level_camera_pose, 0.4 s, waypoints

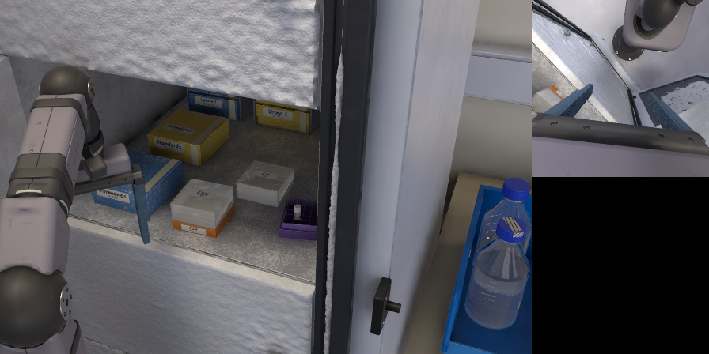R -279 625 751, 0 100 0, -93 0 -37, 128. Camera 697, -1 55 83, 100 2 0
R430656438500600500407500463128

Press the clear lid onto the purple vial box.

R435657443507599508405509470112
